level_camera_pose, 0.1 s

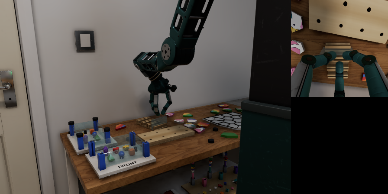R 55 295 997, 0 100 -1, -98 0 -18, 17, tips 0 -17 152, 14 8 152, -14 8 152. Base. Camera 381, -1 22 98, 100 3 0
R514574499500600499402500482017t500500500i500500500m500500500 B500500500

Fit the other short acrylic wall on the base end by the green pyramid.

R514575500500600500401500484017m499501501
